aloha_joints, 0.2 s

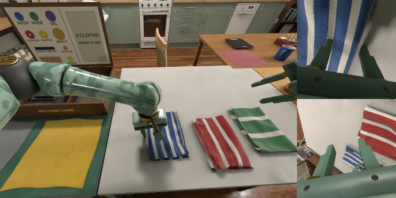R joints 126 90 -91 129 -109 83 77, 482 -334 974, 50 29 -82, -71 -41 -58, 43. L joints 108 13 -106 104 110 -82 121, 460 -13 776, 2 -10 -100, -11 99 -10, 50. Torso joints 182. Base. Head 0 46. Camera 220 0 1215, 70 0 -72, 0 -100 0
[1.887, 0.227, -1.849, 1.815, 1.918, -1.424, 2.119, 0.46, 2.202, 1.565, -1.596, 2.253, -1.894, 1.441, 1.348, 0.39, 0.182, 0.000, 0.000, 0.000, 0.000, 0.800]

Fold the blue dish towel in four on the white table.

[1.883, 0.225, -1.851, 1.809, 1.914, -1.423, 2.116, 0.46, 2.202, 1.564, -1.597, 2.251, -1.894, 1.441, 1.347, 0.39, 0.182, 0.000, 0.000, 0.000, 0.001, 0.800]
